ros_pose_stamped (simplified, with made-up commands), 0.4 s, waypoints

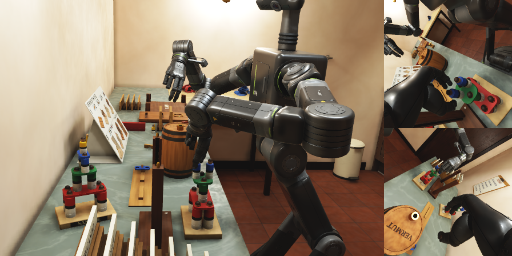R 369 -142 325, 31 11 -94, -3 99 11, 52, tips 15 14 124, 24 80 125, 6 81 125, -10 40 66, -21 39 60. L 310 236 213, 18 -9 -98, 31 95 -3, 35, tips 15 -22 124, 24 -72 126, 6 -72 125, -10 -40 66, -21 -39 60. Base. Camera 447 1211 602, -11 -95 -28, -99 10 5
right_pose: {position: {x: 0.3692, y: -0.1415, z: 0.3246}, orientation: {x: -0.005, y: 0.986, z: 0.055, w: 0.158}}
right_gripper: {position: 0.0520}
right_thumb: {thumb_x: 0.0149, thumb_y: 0.0135, thumb_z: 0.1243}
right_index: {index_x: 0.0240, index_y: 0.0803, index_z: 0.1250}
right_middle: {middle_x: 0.0060, middle_y: 0.0807, middle_z: 0.1250}
right_ring: {ring_x: -0.0097, ring_y: 0.0401, ring_z: 0.0658}
right_little: {little_x: -0.0209, little_y: 0.0389, little_z: 0.0600}
left_pose: {position: {x: 0.3097, y: 0.2363, z: 0.2125}, orientation: {x: 0.156, y: 0.982, z: -0.030, w: 0.098}}
left_gripper: {position: 0.0350}
left_thumb: {thumb_x: 0.0150, thumb_y: -0.0216, thumb_z: 0.1244}
left_index: {index_x: 0.0237, index_y: -0.0716, index_z: 0.1257}
left_middle: {middle_x: 0.0060, middle_y: -0.0717, middle_z: 0.1253}
left_ring: {ring_x: -0.0097, ring_y: -0.0400, ring_z: 0.0660}
left_little: {little_x: -0.0212, little_y: -0.0388, little_z: 0.0596}
base: {forward: 0.0000, left: 0.0000, turn_left: 0.000}

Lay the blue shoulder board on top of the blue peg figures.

right_pose: {position: {x: 0.4439, y: -0.1548, z: 0.1895}, orientation: {x: 0.007, y: 0.999, z: 0.052, w: 0.005}}
right_gripper: {position: 0.0575}
right_thumb: {thumb_x: 0.0149, thumb_y: 0.0105, thumb_z: 0.1243}
right_index: {index_x: 0.0240, index_y: 0.0828, index_z: 0.1254}
right_middle: {middle_x: 0.0059, middle_y: 0.0833, middle_z: 0.1254}
right_ring: {ring_x: -0.0098, ring_y: 0.0401, ring_z: 0.0654}
right_little: {little_x: -0.0207, little_y: 0.0388, little_z: 0.0600}
left_pose: {position: {x: 0.3414, y: 0.2369, z: 0.3453}, orientation: {x: 0.096, y: 0.986, z: -0.030, w: 0.132}}
left_thumb: {thumb_x: 0.0149, thumb_y: -0.0217, thumb_z: 0.1244}
left_index: {index_x: 0.0237, index_y: -0.0717, index_z: 0.1257}
left_middle: {middle_x: 0.0060, middle_y: -0.0718, middle_z: 0.1252}
left_ring: {ring_x: -0.0098, ring_y: -0.0402, ring_z: 0.0654}
left_little: {little_x: -0.0211, little_y: -0.0395, little_z: 0.0587}
